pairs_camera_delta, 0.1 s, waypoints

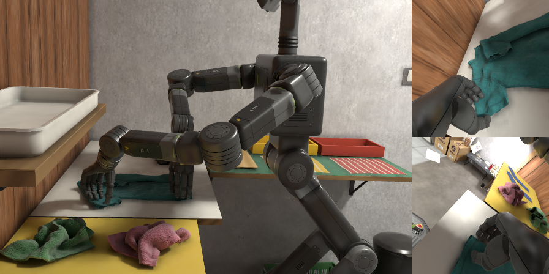R -64 176 1379, -5 97 25, 9 26 -96, 30, tips 15 25 124, 21 69 125, 4 69 125, -13 70 122, -28 72 109. L -308 181 1288, -5 98 20, 65 19 -74, 36, tips 15 -21 124, 21 -72 125, 4 -72 125, -12 -73 122, -28 -75 109. Base. Camera 1283, 5 -98 -20

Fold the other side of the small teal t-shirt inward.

R: position x=+0 y=+11 z=+3 rotation rx=-0.3 ry=+0.0 rz=+0.2 grip=+1 thumb thumb_x=+0 thumb_y=+0 thumb_z=+0 middle middle_x=+0 middle_y=+1 middle_z=+0 ring ring_x=+0 ring_y=+1 ring_z=+0 little little_x=+0 little_y=+0 little_z=+0 | L: position x=-1 y=+11 z=+2 grip=+1 thumb thumb_x=+0 thumb_y=+0 thumb_z=+0 index index_x=+0 index_y=+0 index_z=+0 middle middle_x=+0 middle_y=+0 middle_z=+0 ring ring_x=+0 ring_y=+0 ring_z=+0 little little_x=+0 little_y=+0 little_z=+0 | base forward=+0 left=+0 turn_left=+0.0
